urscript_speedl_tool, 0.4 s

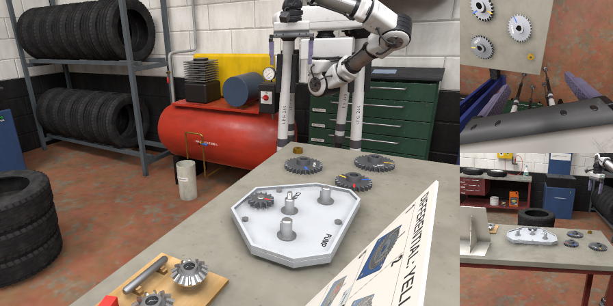R 195 111 1156, 0 100 0, -98 0 18, 110. Base. Camera 429, -1 34 94, 100 4 0

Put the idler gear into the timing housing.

speedl(in_tool([0.000, 0.000, 0.000, 0.00, 0.00, 0.00]), a=5)
rq_move(0)
set_base([-0.001, -0.177, 0.276])
